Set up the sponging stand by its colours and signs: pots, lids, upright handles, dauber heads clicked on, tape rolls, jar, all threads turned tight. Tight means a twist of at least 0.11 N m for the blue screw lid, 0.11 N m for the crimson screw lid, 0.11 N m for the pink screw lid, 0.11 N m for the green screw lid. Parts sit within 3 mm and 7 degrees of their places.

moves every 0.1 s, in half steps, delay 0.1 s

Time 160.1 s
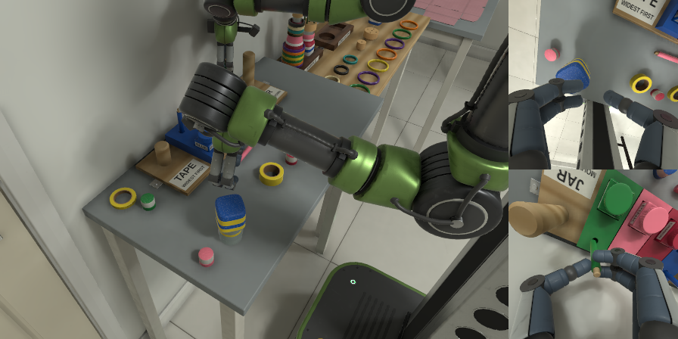C547 R484644480500600500497500400000t500490630i512508631m488507631e566573441 L492635374500600500529500596025t500522629i512479631m488480631e568596332

Lt500507507i500494506m500493506
Lt500523516i500477515m500477515
Lt500541516i500459516m500459516
R503498499 Lt500541510i500455509m500456509
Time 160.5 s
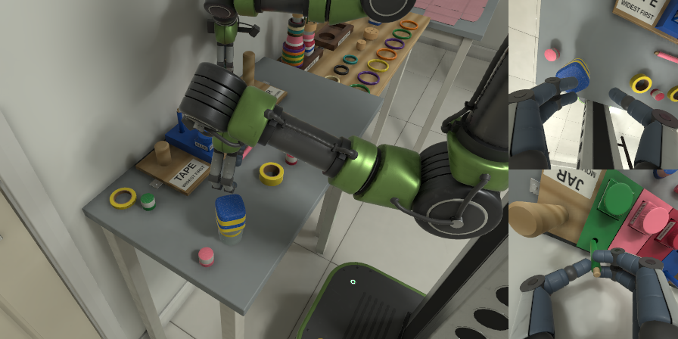C547 R484644480500600500497500400000t500490630i512508631m488507631e566573441 L492635374500600500529500596086t500552646i512449648m488449648e568596332

hold
Lt500516498i500485498m500485498
Lt500507498
hold
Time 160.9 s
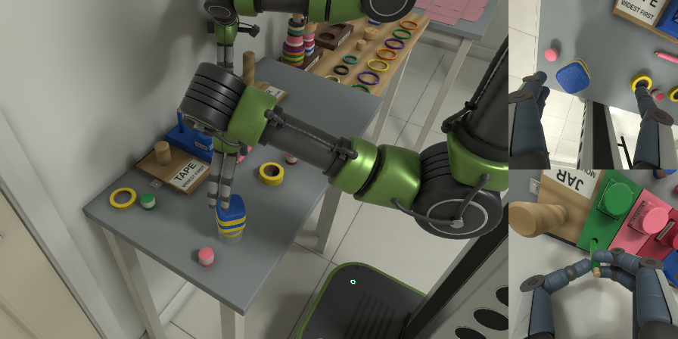C547 R484644480500600500497500400000t500490630i512508631m488507631e566573441 L492635374500600500529500596126t500574646i512427647m488427647e568596332

Lt500497500i500503500m500504500
R503502499496500505500 Lt500488500i500511500m500512500
R501506498493500508500 Li500511500m500512500
R501512498 Lt500490499i500510499m500511499
R503512499 Lt500490499i500510499m500511499
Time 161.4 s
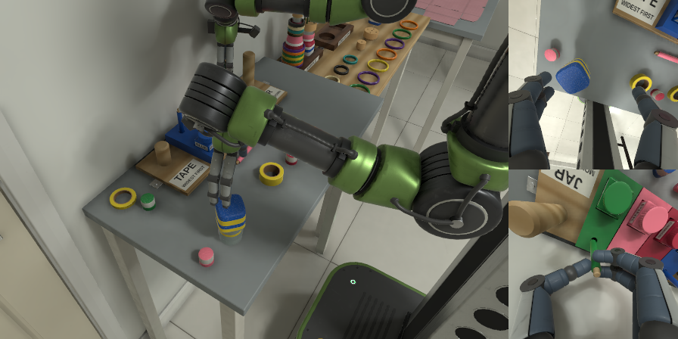C547 R484645480497600498497498400000t500490630i512508631m488507631e568574442 L492635374500600500529500596108t500563646i512437647m488439647e568596332

R503514499 Lt500489500i500511500m500511500
R503512499 Lt500488500i500512500m500512500
R503510499 Lt500488500i500512500m500513500
R503512499 Lt500488500i500512500m500512500
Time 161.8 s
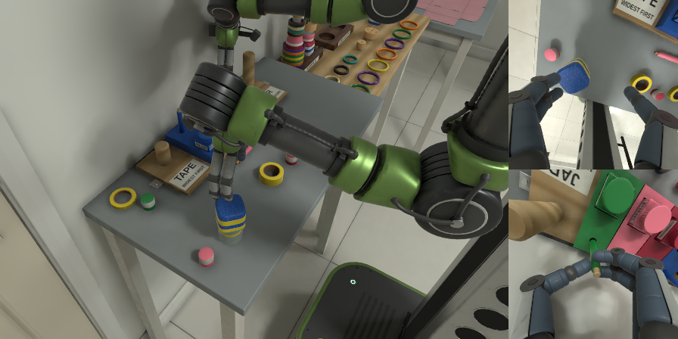C547 R484648480497600497497497400000t500490630i512508631m488507631e567574442 L492635374500600500529500596078t500548646i512452647m488454646e568596332

R503516499 Lt500488500i500512500m500512500
R504520501 Lt500488500i500512500m500512500
R504524501 Lt500488500i500512500m500512500
R504522501 Lt500498500i500501500m500501500
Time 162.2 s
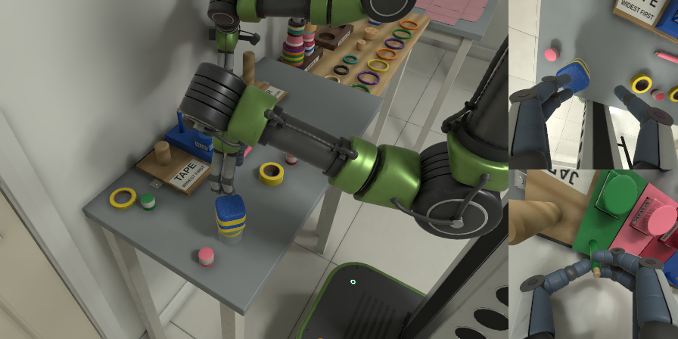C547 R484650480497600497497497400000t500490630i512508631m488507631e567573442 L492635374500600500529500596053t500536646i512465647m488467647e568596332

R504516501 Lt500493498i500506499m500506499
Lt500498500i500502500m500501500
Lt500492499i500506499m500506499
Lt500498501i500502501m500502501
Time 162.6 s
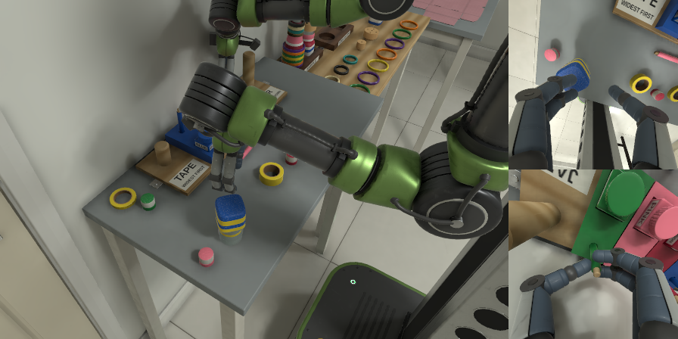C547 R484653480496600497497497400000t500490630i512508631m488507631e566573442 L492635374500600500529500596042t500530645i512470646m488472646e568596332

Lt500497500i500503500m500503500
Lt500491498i500509499m500508499
Rt500501499i500499499m500500499 L501500517t500510500i500492500m500490500
Rt500495500i500505500m500506500 L500500548500504500500t500517500i500485500m500484500
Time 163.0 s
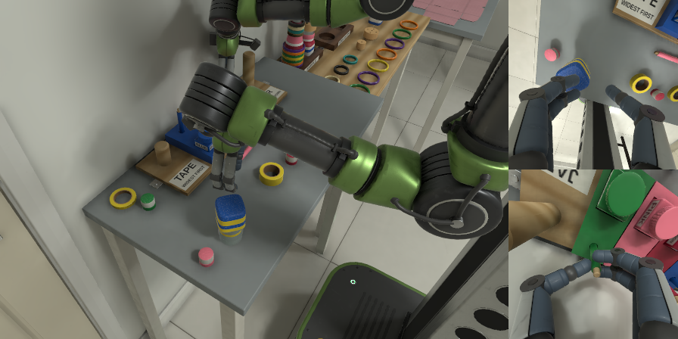C547 R484653480496600497497497400000t500490630i512508631m488507631e566573442 L492635374500600500529500596032t500524644i512475646m488476646e568596332

Rt500488500i500513499m500513500 L498498592499508502500t500518501
Rt500487500i500514499m500515500 L495498630499512502500m500491500
R506484500500496500500i500511500 L496510654500516500500
R513456500501490498500 L494532660500520500500
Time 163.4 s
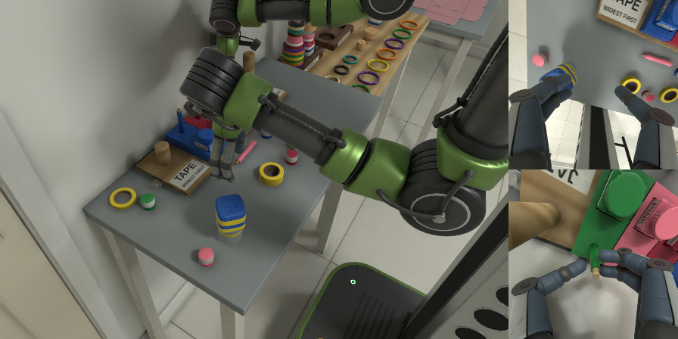C547 R484653480497600497498497400026t500478630i512521630m488521630e566573442 L491636392500600499535501594065t500542645i512460646m488460646e560596336

R530444499503476497500 L496566646502522501500
R549454499506458495500i500501500 L498602621502520501500
R553474498506456495500 L500618592502518501500
R538488499506468495500 L501610570502512501500
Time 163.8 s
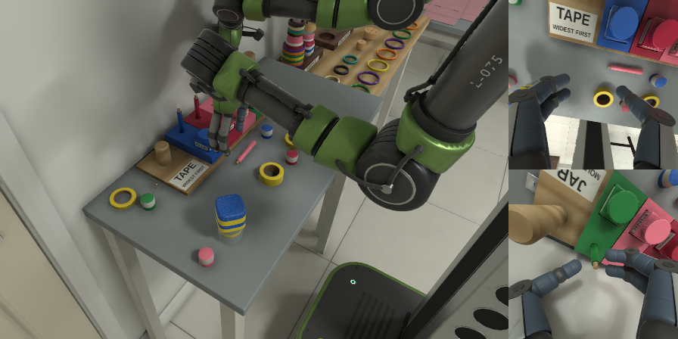C547 R490646480499600499516499401030t500476630i512523631m488523631e576581440 L490650414500600499545501589065t500542645i512459646m488460646e550594345

R519496500 L502582547502508501500
L500548525
R503500499500498500500 L500522508
hold
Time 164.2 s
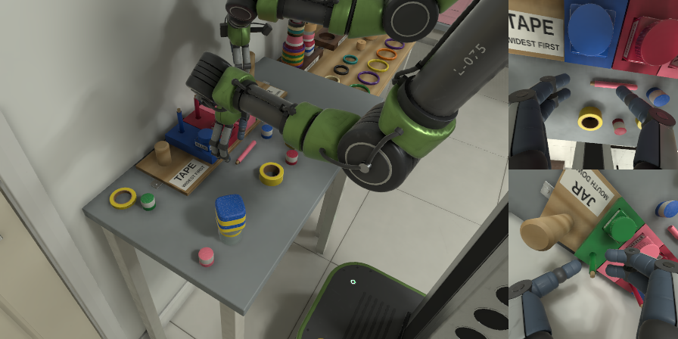C547 R492645480500600500522500403030t500476630i512523631m488523631e579583439 L490660420500600499548500588065t500542645i512459646m488460646e547593349

hold
hold
hold
hold
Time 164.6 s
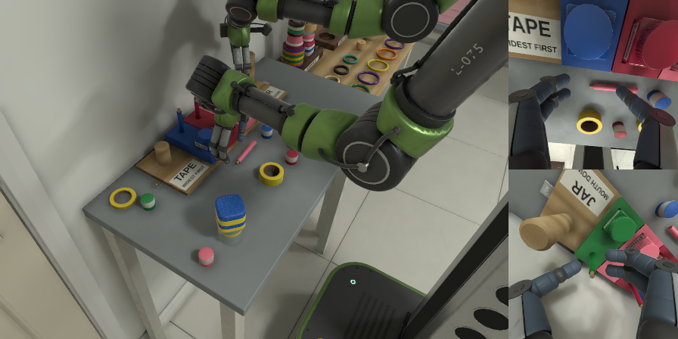C547 R492645480500600500523500403030t500476630i512523631m488523631e579583439 L490660420500600500548500588065t500542645i512459646m488460646e547593349

hold
L501518498
L501536498
L503542499
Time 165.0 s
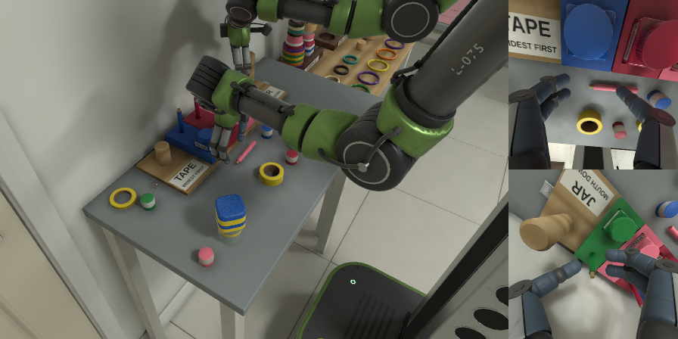C547 R492645480500600500523500403030t500476630i512523631m488523631e579583439 L490663420500600500548500588065t500542645i512459646m488460646e547592350

L503536499
L503528499
L503520499
L503512499
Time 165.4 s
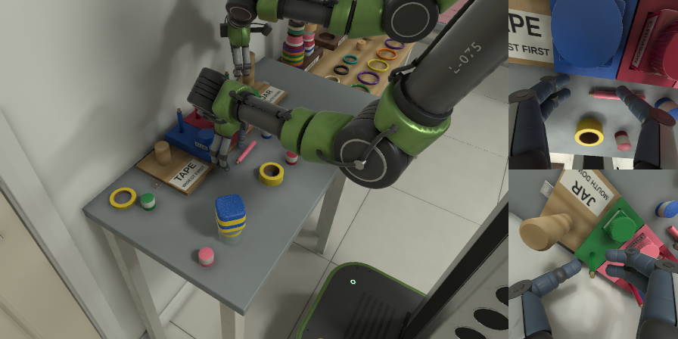C547 R492645480500600500523500403030t500476630i512523631m488523631e579583439 L490668420500600500548500588065t500542645i512459646m488460646e546592350

L503506499
L508502496
L513500493
L518498491
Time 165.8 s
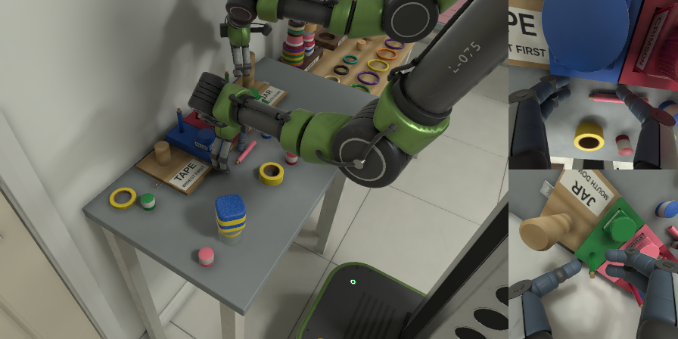C547 R492645480500600500523500403030t500476630i512523631m488523631e579583439 L490669419500600500548500588065t500542645i512459646m488460646e546592350

L518498489
L518498489
L518498489
L520500490
